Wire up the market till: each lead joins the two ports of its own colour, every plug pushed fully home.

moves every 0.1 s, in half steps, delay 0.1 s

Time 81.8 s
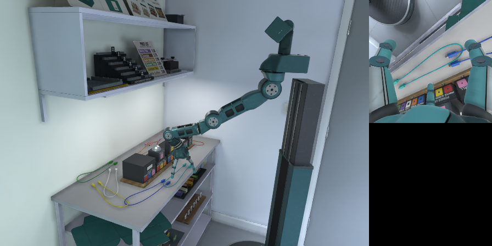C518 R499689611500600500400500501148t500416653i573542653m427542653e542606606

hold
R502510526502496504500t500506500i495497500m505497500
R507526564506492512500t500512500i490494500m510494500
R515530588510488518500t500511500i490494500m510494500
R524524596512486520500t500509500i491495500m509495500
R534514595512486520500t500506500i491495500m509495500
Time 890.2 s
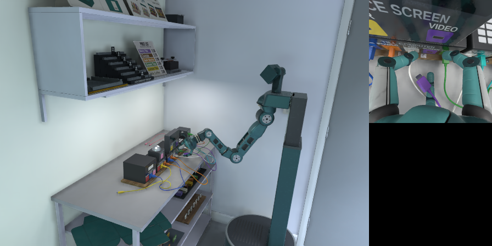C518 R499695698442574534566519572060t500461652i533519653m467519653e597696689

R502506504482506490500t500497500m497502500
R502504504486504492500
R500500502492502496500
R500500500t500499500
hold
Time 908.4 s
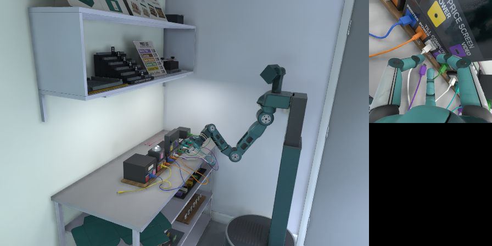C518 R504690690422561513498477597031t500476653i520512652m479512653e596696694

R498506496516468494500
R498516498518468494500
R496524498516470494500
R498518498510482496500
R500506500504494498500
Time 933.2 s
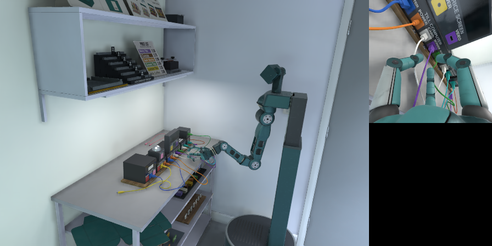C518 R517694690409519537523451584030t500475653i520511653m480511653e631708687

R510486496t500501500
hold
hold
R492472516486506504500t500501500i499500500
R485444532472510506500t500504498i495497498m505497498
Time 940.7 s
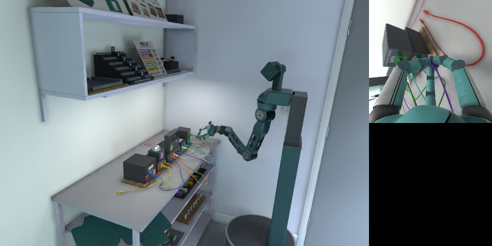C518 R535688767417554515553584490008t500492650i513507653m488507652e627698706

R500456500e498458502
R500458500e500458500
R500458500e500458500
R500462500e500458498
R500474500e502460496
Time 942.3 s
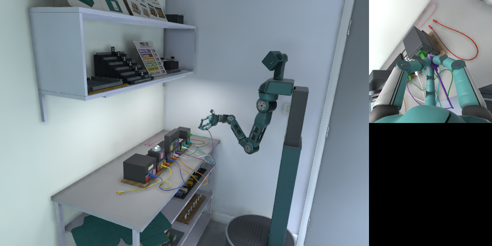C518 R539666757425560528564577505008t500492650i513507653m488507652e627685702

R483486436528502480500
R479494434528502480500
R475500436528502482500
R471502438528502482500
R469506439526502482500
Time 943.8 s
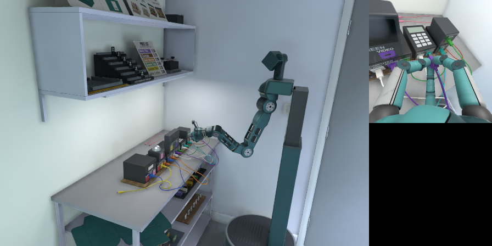C518 R516671708459545579591513540008t500492650i513507653m488507652e611682682

R463526449526502480500
R459528455528502480500
R453532461528500482500
R448536471526500482500
R448534481524502482500
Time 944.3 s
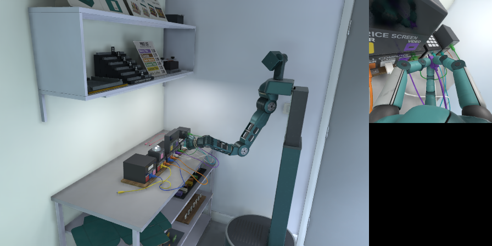C518 R504679695468526591591483537008t500492650i513507653m488507652e597674671

R468520491516502488500
R490508498
hold
hold
hold
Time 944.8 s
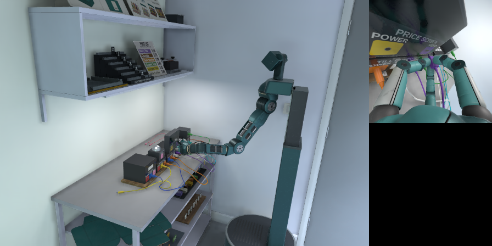C518 R498682693471519594590473534008t500492650i513507653m488507652e593670669

hold
hold
R500502502
hold
hold
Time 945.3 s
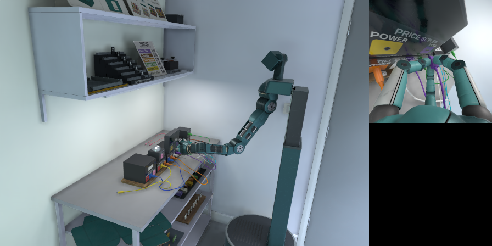C518 R498682693470519594590474534008t500492650i513507653m488507652e593670669

hold
hold
hold
R492498504498498504500t500502499i491495496m508495496
R484498506498496508500t500503499i491495495m509495495
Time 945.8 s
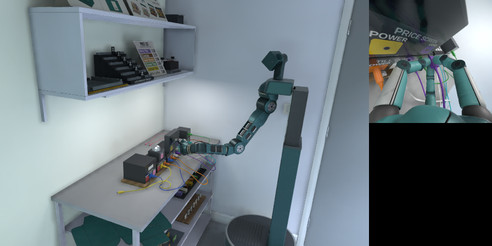C518 R498682693471519594590474534008t500492650i513507653m488507652e593670669

R484500506498496506500
R490500504500498502500i490494495
R494500502m509495496
hold
R498500498
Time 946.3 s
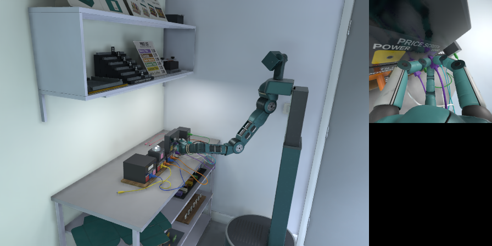C518 R495682694468519593590477536007t500492650i513507653m489507652e592670670

R498500498500498502500
R500500500498486504500
R502502502498474508500
R506502504498470510500
R506502506498470510500
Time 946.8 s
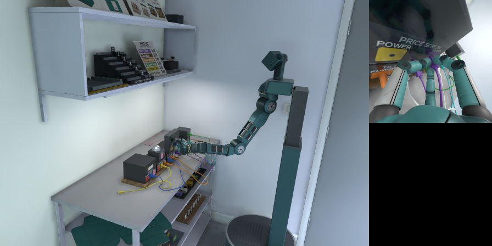C518 R495683694458519589587481545006t500493650i513507653m489506652e597674673

R504502506498468510500i490495495
R502502506498468510500
R504504506498468510500
R504504506498468510500
R502504506496470510500
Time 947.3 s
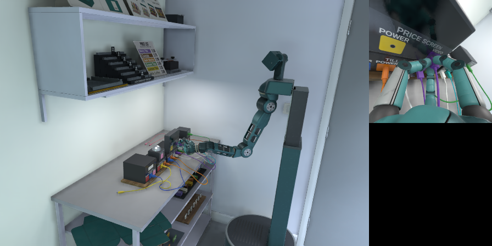C518 R496683694432516572571490569006t500493650i513507653m489506652e611682681

R502504506496470510500
R500504506498472510500
R500504508498476508500
R500502506500480506500
R498500504500488504500
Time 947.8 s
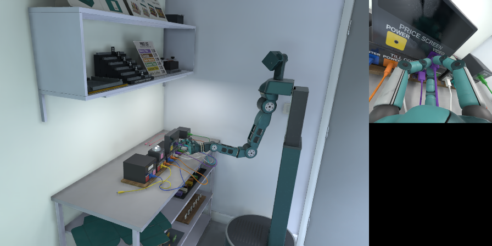C518 R497683695415510551551498586006t500494650i512507652m489507652e620685686

hold
hold
hold
hold
hold
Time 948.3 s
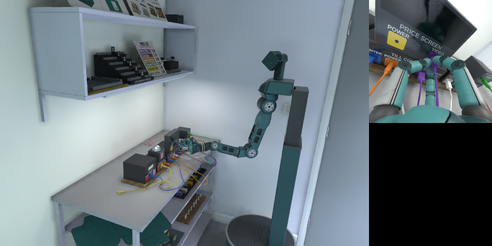C518 R497683696412509547547499588006t500494650i512507652m489507652e622685687

hold
R494504498
Rt500505497i486492492m514492492
R492502498494500502500t500510494i480488487m520488487
R492498498488500504500i479488487
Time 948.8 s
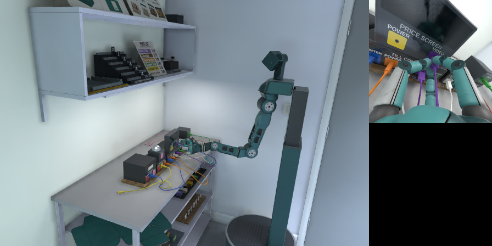C518 R497683696412508547547499588005t500494650i512507652m489506652e622685687

R492496498
R494496502
R494500504508498496500
R494506504514498494500
R492508502514500492500
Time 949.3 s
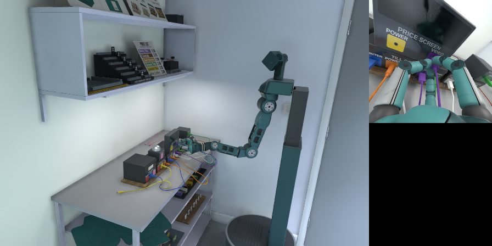C518 R497683696412509547547502588003t500495649i512507652m489506652e621685687

R490508500512500494500
R488504498
R488500496500500498500
R490498500492500500500
R492496504486498504500
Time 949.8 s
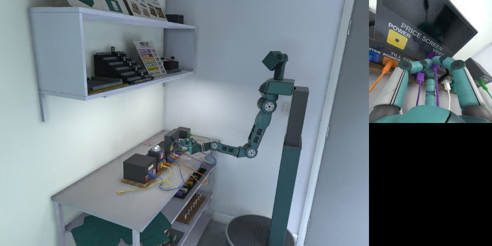C518 R496683696412508548547494588003t500495649i512507652m489506652e621685687

R492500504492498502500
R492504502502500500500
hold
hold
hold
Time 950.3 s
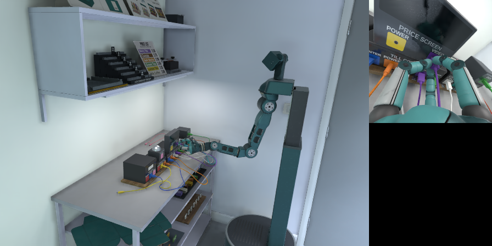C518 R496683696412508547547499588003t500496649i512507652m489506652e621685687

hold
hold
R488502502500504498500
R486500502500510498500t500515490i471483478m528484478
R484500504500508498500t500519487i466481472m533481472
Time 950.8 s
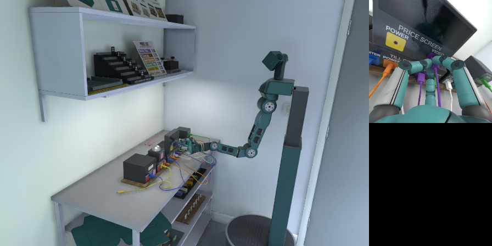C518 R496683696413508549549499587003t500496649i512507652m490506652e620685687

R482500506t500519486i466480471m533481471
Rm533481472
Rt500518487
hold
hold
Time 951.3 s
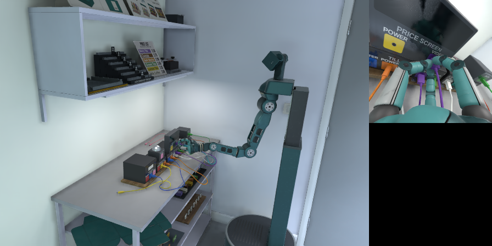C518 R495683696415509552552499586002t500497648i511507652m490506651e619684686

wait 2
R488500504
Rt500514491i473485480m526485481
R494502502t500505497i490494495m510494495
R498502500t500499500i500500501m500500501
R500502500t500499500i501500500m499500500
Rt500499499i501501499m499501499
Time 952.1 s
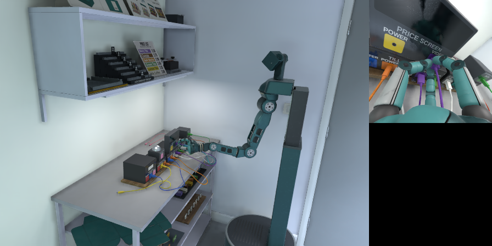C518 R495683696415508552552499586004t500496648i512507653m489506652e619684686

R502502500t500498500i501501499m499501499
R510500496t500493500i504503499m496502499
R524500490t500486503i507504500m492504500
R536498485t500487503
R554492477i503501501m497502501
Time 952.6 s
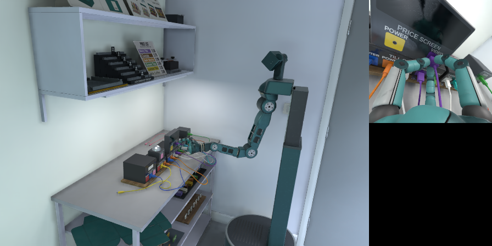C518 R498683696415509551552499586017t500487649i517510652m484509651e622685686

R566482471t500496502
R568460471
R560444477
R534460487
R510486496
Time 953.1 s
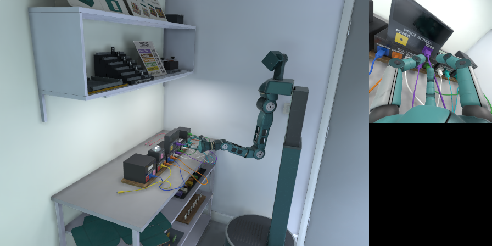C518 R515674689415509551551499586028t500478653i520511653m481511652e635687687

hold
hold
hold
hold
hold
